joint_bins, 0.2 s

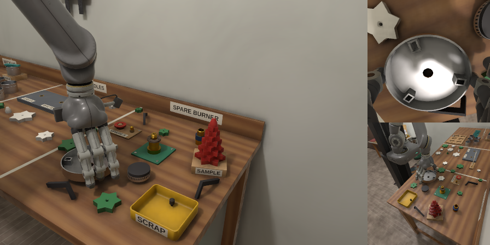R joints -38 16 -47 140 11 37 72, 399 -43 843, -1 -2 -100, -29 -96 2, 131, tips 0 -79 176, 30 96 176, 0 75 179, -30 95 176. Torso joints 686. Camera 64 -576 1239, 74 52 -43, 59 -80 5

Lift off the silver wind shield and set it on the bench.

138 137 138 129 145 119 117 195 128 128 128 128 128 128 128 128 128 128 128 128 128
